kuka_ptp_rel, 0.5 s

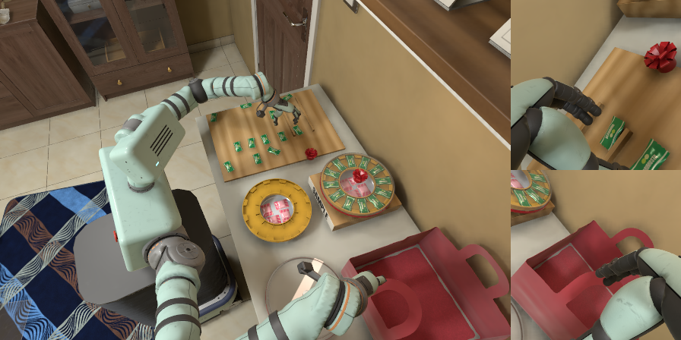R joints 65 130 -35 98 145 -79 26, 449 -484 259, 0 0 -100, 100 0 0, 81, tips 13 -10 103, 18 89 104, 3 90 105. L joints 83 51 -38 98 93 -104 68, 622 132 98, 0 0 -100, -94 34 0, 58, tips 13 -4 105, 18 -75 106, 3 -74 105. Torso joints 134. Base. Camera 229 -534 955, 20 51 -84, 90 -43 -5

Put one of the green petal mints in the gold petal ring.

R: PTP_REL {A1 -0.09, A2 -0.12, A3 0.08, A4 -0.08, A5 -0.07, A6 -0.03, A7 0.04}
L: PTP_REL {A1 -2.44, A2 -3.60, A3 5.16, A4 -10.60, A5 5.84, A6 6.54, A7 -31.76}
L: GRIP(57.8)
